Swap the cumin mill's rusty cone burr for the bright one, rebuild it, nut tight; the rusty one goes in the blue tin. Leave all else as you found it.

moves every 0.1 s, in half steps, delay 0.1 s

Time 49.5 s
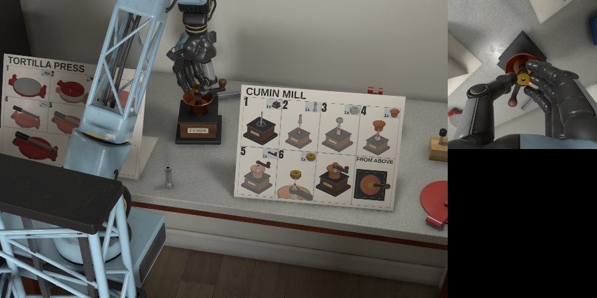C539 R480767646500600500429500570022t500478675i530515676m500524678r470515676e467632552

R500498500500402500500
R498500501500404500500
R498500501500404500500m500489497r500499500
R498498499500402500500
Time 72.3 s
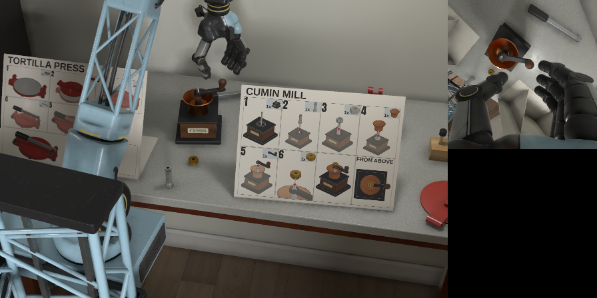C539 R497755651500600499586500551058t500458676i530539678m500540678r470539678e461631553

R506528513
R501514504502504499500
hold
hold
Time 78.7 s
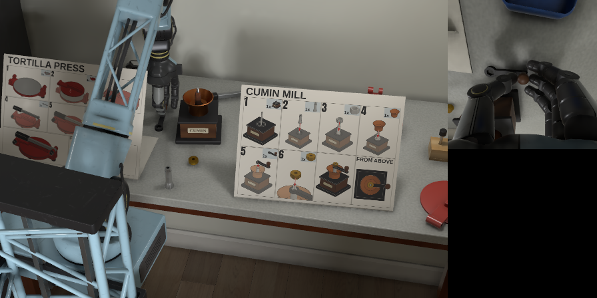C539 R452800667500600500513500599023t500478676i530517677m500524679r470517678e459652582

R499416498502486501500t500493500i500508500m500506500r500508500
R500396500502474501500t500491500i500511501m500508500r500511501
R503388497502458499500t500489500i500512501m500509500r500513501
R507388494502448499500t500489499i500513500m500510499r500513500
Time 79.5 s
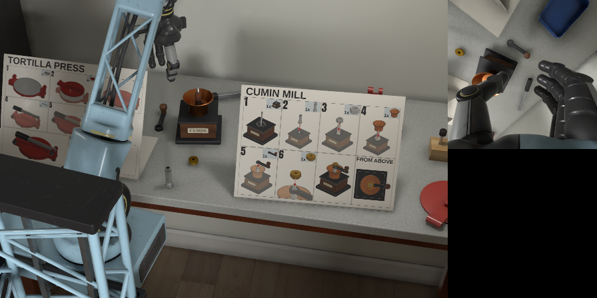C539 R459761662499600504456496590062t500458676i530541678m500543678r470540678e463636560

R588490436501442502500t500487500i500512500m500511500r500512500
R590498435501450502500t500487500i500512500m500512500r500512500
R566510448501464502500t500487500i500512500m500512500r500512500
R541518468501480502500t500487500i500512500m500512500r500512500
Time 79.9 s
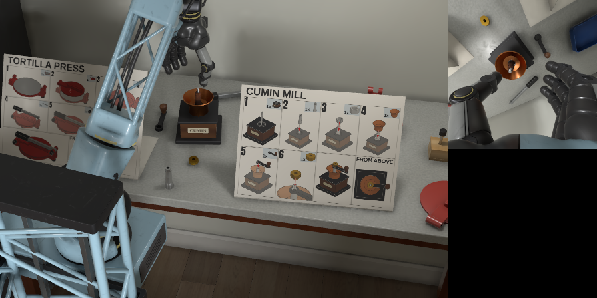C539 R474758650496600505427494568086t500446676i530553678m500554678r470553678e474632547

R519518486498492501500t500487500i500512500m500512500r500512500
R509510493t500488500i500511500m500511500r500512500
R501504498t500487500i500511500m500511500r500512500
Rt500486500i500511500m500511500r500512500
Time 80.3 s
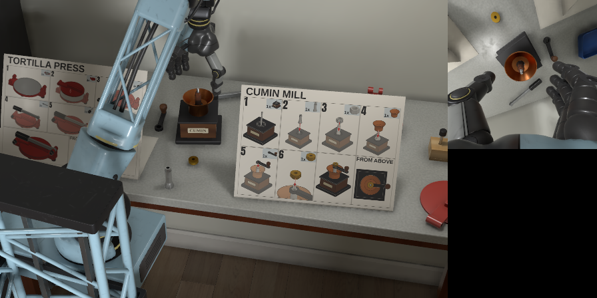C539 R480761646495600504421494561118t500430676i530569678m500571679r470569679e478632544

R500500500500500500500
Rt500494499m500503499r500504499
Rt500499499
hold
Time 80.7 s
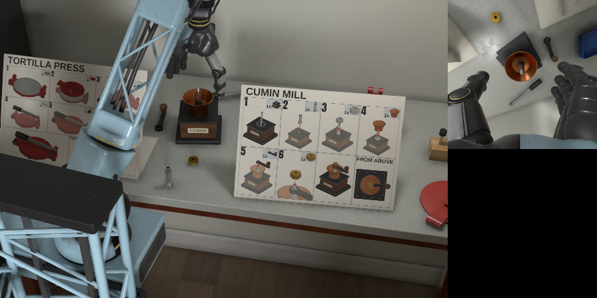C539 R480761646495600504421494561137t500419676i530578678m500579678r470578678e478633544

hold
Rt500499500
R500502500t500502500i500500499m500498500r500498500
R500514500t500506500i500496499m500495500r500495500
R500532500t500510500i500493500m500492500r500491500
R500542500t500511500i500490500m500490500r500489500
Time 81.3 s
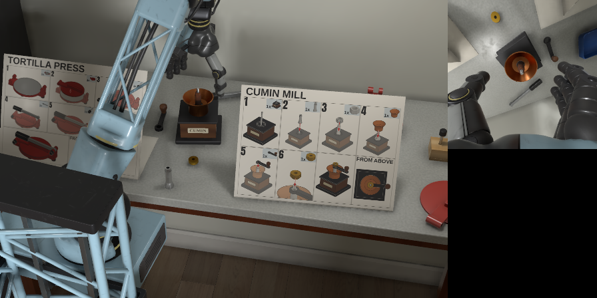C539 R480762646495600504421494561132t500421676i530577678m500577678r470577678e478633545

R502544499t500509500i500489500m500489500r500489500
R502544499t500506500i500488500m500488500r500489500
R502544499t500505500i500489500m500488500r500489500
R500542500t500506500i500489500m500488500r500488500
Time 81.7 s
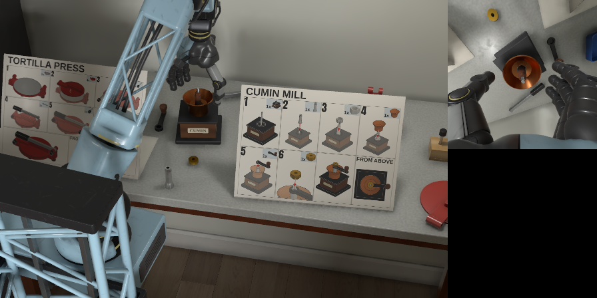C539 R480772646495600504421494561109t500432676i530565678m500564678r470564678e481636549

R500542500t500507500i500488500m500488500r500488500
R500540500t500509500i500488500m500488500r500488500
R500534500t500510500i500488500m500488500r500488500
R499520498t500510500i500488500m500488500r500488500
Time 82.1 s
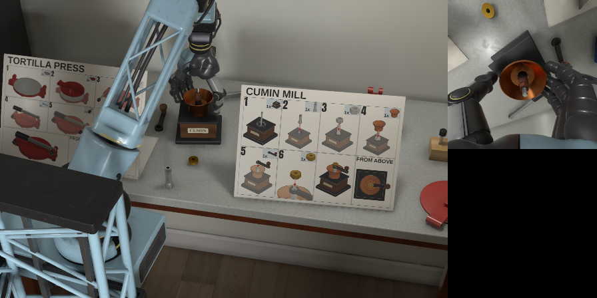C539 R480781646495600504421494561089t500438676i530551678m500550678r470550678e483640553

Rt500510500i500488500m500488500r500488500
Rt500510500i500488500m500490500r500490500
Rt500511500i500495500m500501500r500495500
Rt500512500i500495500m500502500r500496500
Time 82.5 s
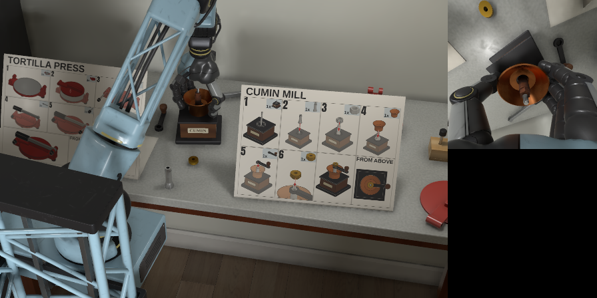C539 R480783646495600504421494561066t500449676i530537678m500538678r470536678e483641554

R502500499t500512500i500498500r500498500
Rt500501500i500499500m500498500r500499500
Rt500501500i500499500m500494500r500499500
Rt500503499i500497499m500491499r500497499
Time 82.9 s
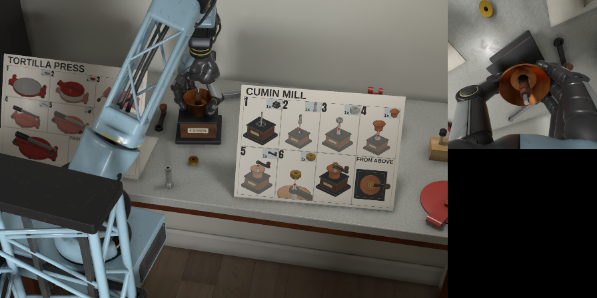C539 R480783646495600504421494561059t500458676i530533678m500540678r470533678e483641554

Rt500506499r500496499
Rt500509498i500494499m500491498r500494499
Rm500491499
Ri500496500m500490499
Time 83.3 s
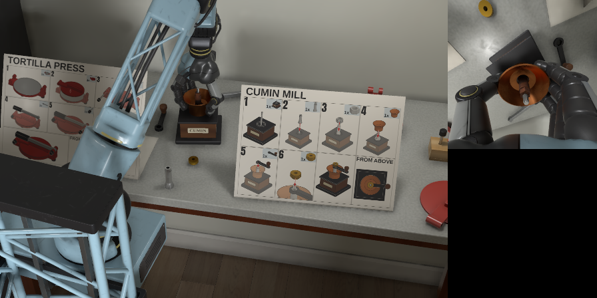C539 R480783646495600504421494561055t500460675i530529677m500538678r470529677e483641554

Rt500507499m500489499r500497500
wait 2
R500494500
R500486500
R500466500
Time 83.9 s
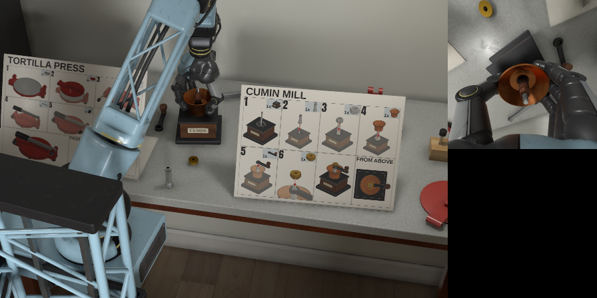C539 R480783646495600504421494561054t500461675i530527677m500538678r470527677e483640554

R500446500
R499420498
R498402501
R489402513500502500500e479476471
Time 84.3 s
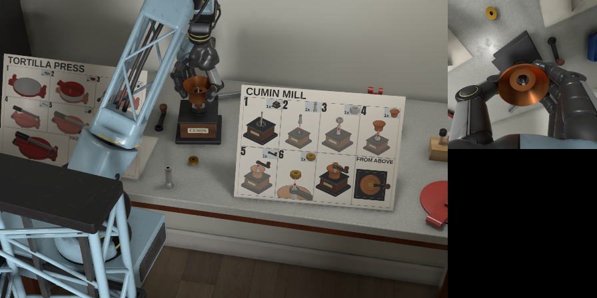C539 R480770646495600504421494561054t500460675i530527677m500538678r470527677e480636549

R478418533498504501500e482490495
R463452560498508501500e486510531
R451484583498510501500
R443510591500510500500
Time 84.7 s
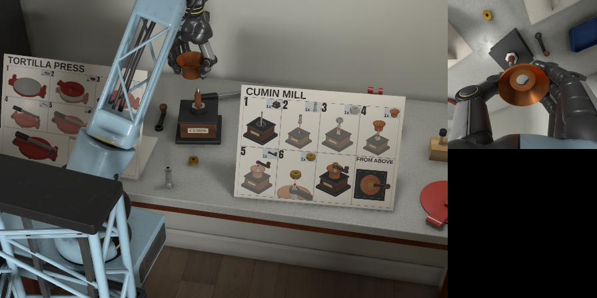C539 R475755655496600504424494564054t500460675i530527677m500538678r470527677e476633547

R445522591500512500500
R449536583502514499500
R452552578502514499500
R456568571502512499500
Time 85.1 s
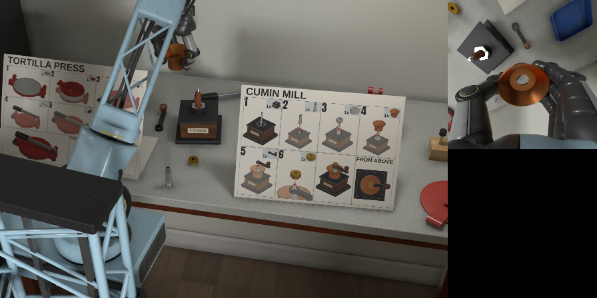C539 R463761673496600504430495571054t500460675i530527677m500538678r470527677e473642564

R460576563502512499500
R466584555502512499500
R472590547502512501500
R479598535502508501500
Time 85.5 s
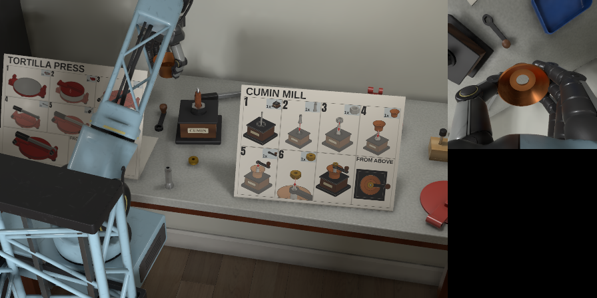C539 R455778686496600503437495577054t500460675i530527677m500538678r470527677e470654580

R488598524504506499500
R493584512
R499564502
R502542499e510522512
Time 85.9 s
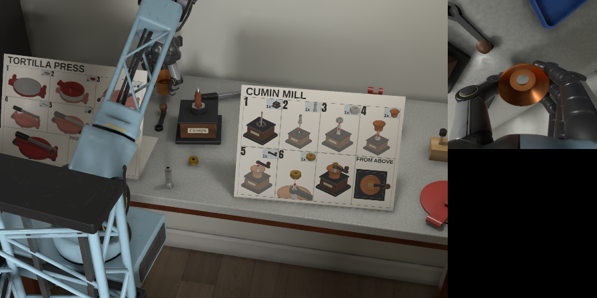C539 R452797691496600504439494579054t500460675i530527677m500538678r470527677e468665590

R501526498
R502514499
R499504498500500500500
hold
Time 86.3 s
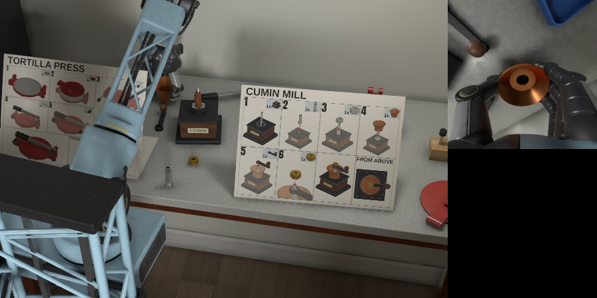C539 R452802691497600505440494579054t500460675i530527677m500538678r470527677e469669592

R500500500
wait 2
Rt500503500m500495499r500499500
Rt500499500i500499500m500499500r500499500
R500498500500498500500i500501500m500501500r500501500
hold
R499498498500498500500t500499500i500502500m500501500r500502500
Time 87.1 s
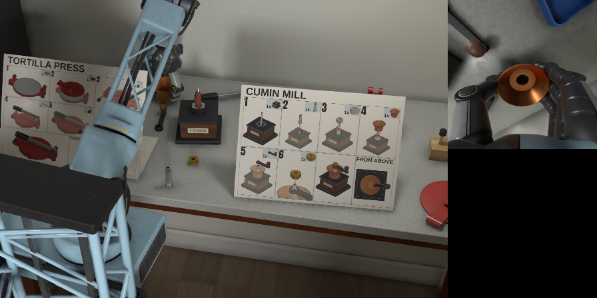C539 R452802691496600505439494579057t500458675i530527677m500539678r470528677e469669592

R499498498i500502500m500501500r500502500
R500494500t500495500i500506500m500505500r500506500
R500488500t500490500i500513500m500509499r500513500
R500482500t500485500i500518500m500513499r500518500
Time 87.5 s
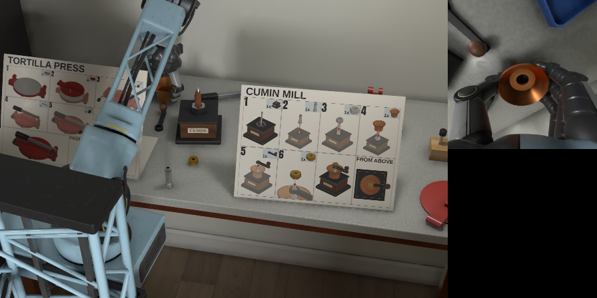C539 R452802691496600505438494579063t500456675i530531677m500542678r470532677e470669592

R500476500t500482500i500518501m500511500r500518501
R500472500t500480499i500516500m500510500r500516500
R500468500t500487500i500514500m500509500r500513500
R501458498t500491500i500513500m500510500r500512500
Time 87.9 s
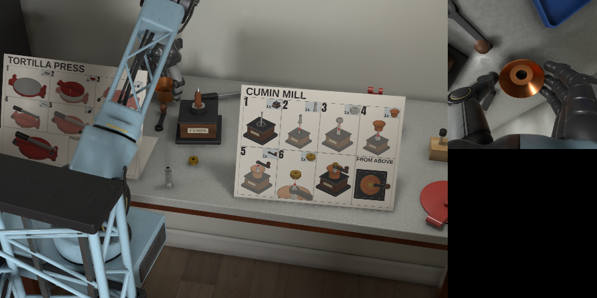C539 R452796691496600505438494579095t500437675i530552678m500555678r470552678e469666590

R503446495t500497501i500510500m500508500r500510500
R509428487m500504500
R516416475500502500500t500502500r500503500
R525414457500506500500
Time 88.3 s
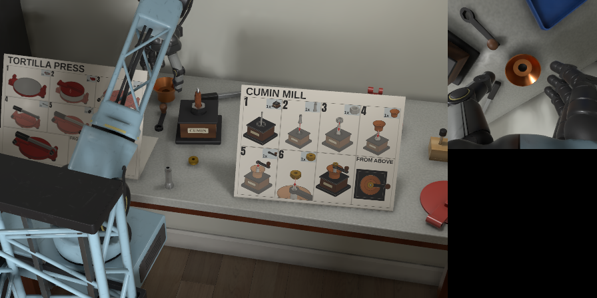C539 R454784689497600505439494579109t500432676i530563678m500563678r470563678e469660586

R532422445498508501500t500502500
R538428437498508501500t500501500
R542432436498508501500
R544440429498508501500
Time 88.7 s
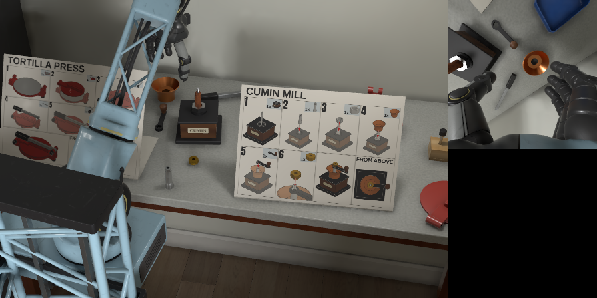C539 R459769679497600506442494581106t500434676i530563678m500563678r470563678e470647572

R547454424498510501500
R550470419498510501500e509458431
R553482416498508501500
R553494414498508499500
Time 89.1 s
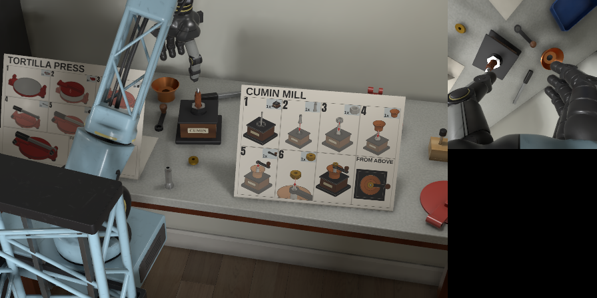C539 R470759661497600506449493585106t500434676i530563678m500563678r470563678e470636557

R548500420498506499500
R534512443498504501500
R522522469
R511520488
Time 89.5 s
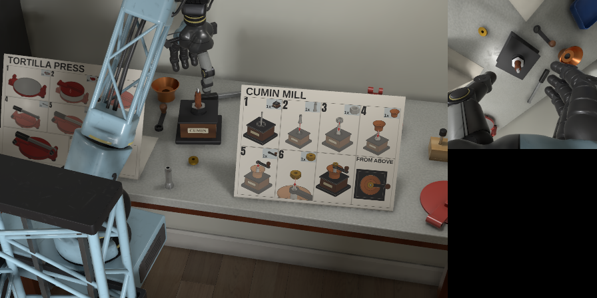C539 R479760647498600506452494587106t500434676i530563678m500563678r470563678e471630545

R503510495
hold
hold
hold
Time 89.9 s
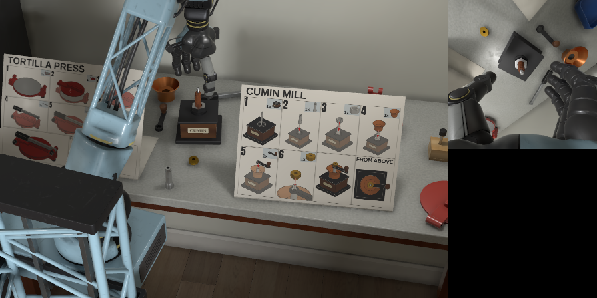C539 R480762646497600505452494588106t500434676i530563678m500563678r470563678e472631545

hold
hold
R500518500t500504500i500496500m500496500r500496500
R500534500t500507500i500492500m500493500r500493500
R500544500t500510500i500489500m500490500r500490500
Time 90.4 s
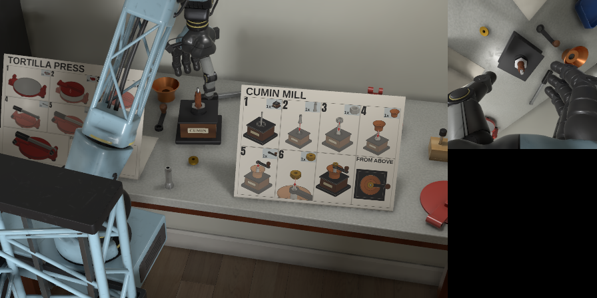C539 R480763646498600505452494588105t500434676i530563678m500563678r470563678e472631546

R500544500t500510500i500488500m500489500r500489500
R500544500500502500500t500508500i500488500m500488500r500488500
R500546500t500506500i500488500m500488500r500488500
R500544500t500506500i500488500m500488500r500488500
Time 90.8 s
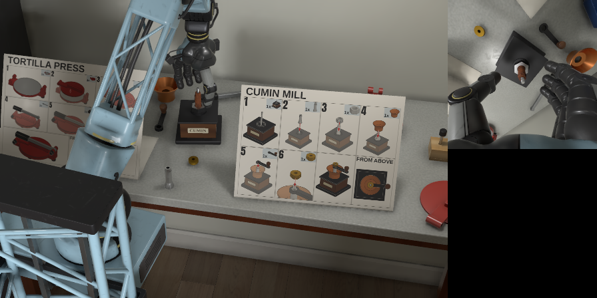C539 R480772646497600505452495588083t500444676i530550678m500551678r470551678e474634550

R499542498t500508500i500488500m500488500r500488500
R500540500t500510500i500488500m500488500r500488500
R500534500t500511500i500488500m500488500r500488500
R500520500t500512500i500489500m500488500r500488500
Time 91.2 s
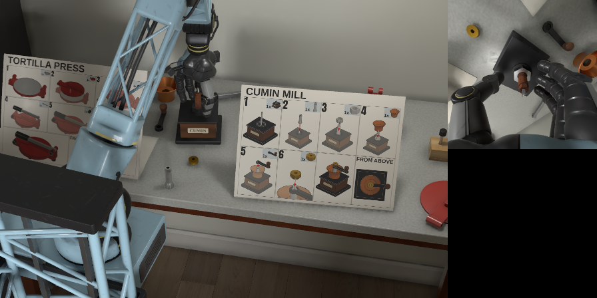C539 R480781646497600505453495588065t500451676i530537678m500538678r470538678e477638555

Rt500512500i500496500m500495500r500495500
Rt500512500i500496500m500495500r500495500
Rt500512500i500497500m500501500r500497500
Rt500501500i500499500m500498500r500498500
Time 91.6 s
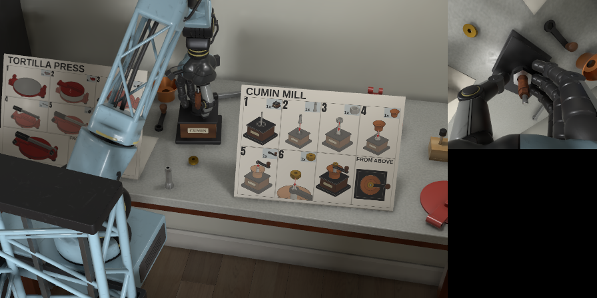C539 R480784646498600505453495588042t500463676i530527678m500528678r470527678e477639556

Rt500503498i500497499m500495499r500497499
Rt500499499i500500499m500496499r500499499
Rt500503499i500496500m500494499r500496499
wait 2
Ri500499500
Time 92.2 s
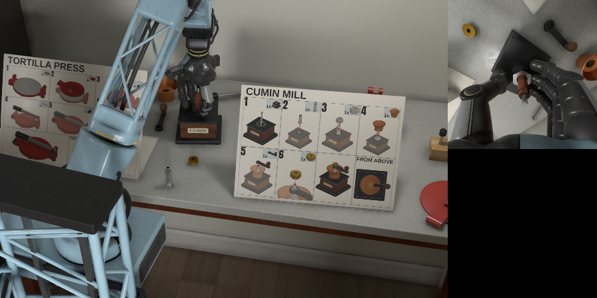C539 R480784646497600505453494588034t500469675i530522677m500526678r470522677e477639556

Rt500503500i500499500m500494499r500499500
Rt500504499r500499500
Rt500505499i500498499m500493499r500498500
Rt500506499m500492498r500498500
R499498498i500498499r500498500
R499494498t500507499i500498500m500491498r500498500
R500488500t500507498i500497500m500490498r500497500
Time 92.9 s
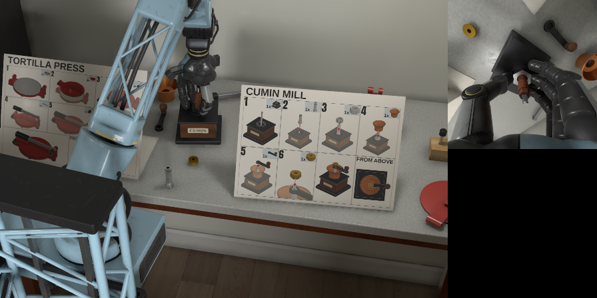C539 R480784646497600505453494588032t500471675i530519677m500526678r470519677e477638555

R500478500t500508498i500497500m500489498
R500462500t500509497i500497499m500488497r500497499
R500442500t500510497i500497499m500487496r500497499
R502418499t500509498m500488497
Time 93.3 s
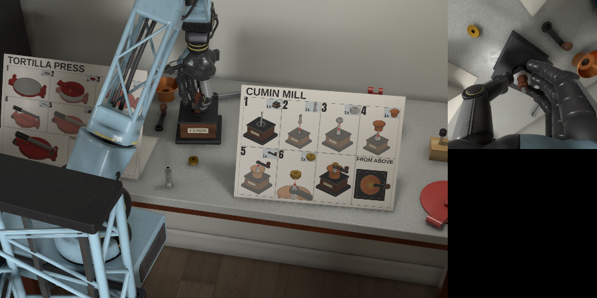C539 R480778646498600505453494588031t500472675i530516676m500526679r470516677e476637553

R503402503t500507498i500499500m500489497r500499500e484472459
R516408518t500505499i500501501r500501501
R535428536498502501500t500503499i500502501m500490497r500502501
R558464558498504501500t500502500i500503501m500491498r500503501
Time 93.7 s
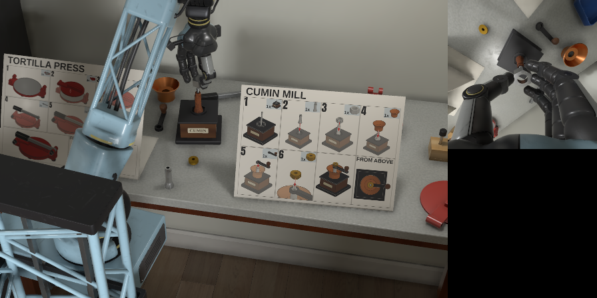C539 R482759648498600505453494588031t500472675i530515676m500526679r470515677e472631546

R574492568t500501500i500503501m500492498
R585516563500504500500t500501500r500503501
R589530543500506500500i500502501
R590544510500506500500t500501499m500494498
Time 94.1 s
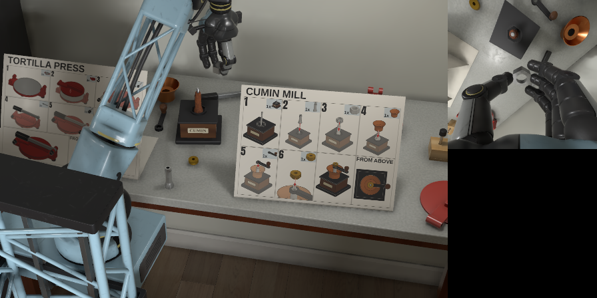C539 R498758661497600504455495589032t500470676i530518677m500525679r470518678e480639554

R586556480502506499500
R574564454501506498500
R562568439501506498500t500506499i500499500m500494499r500499500
R550576440502504499500t500509498i500498499m500493498r500498499
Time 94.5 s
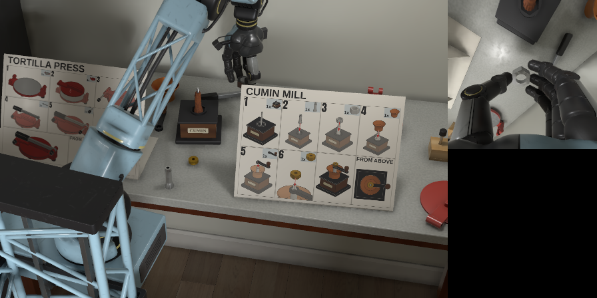C539 R515770656498600504459495591033t500468676i530519678m500524679r470518678e488645556

R543584446502504499500t500513496i500496498m500491497r500496498e538518489
R533592462500504500500t500511497m500490497e538528502
R521596473t500508498i500499499m500490497r500499499e533536515
R513584486t500505499i500501500m500490497r500501500e524534520
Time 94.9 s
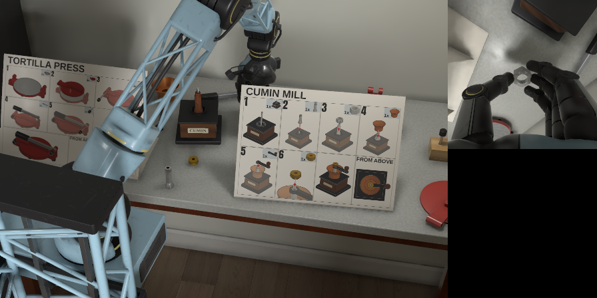C539 R523789646497600505462495592031t500472675i530515676m500526679r470515676e496649554

R504566493t500504499i500502501r500501501e516528520
R501542498t500503499m500491497r500501501e508518514
R498528499m500491498r500501501e505512509
R501512502e502506506
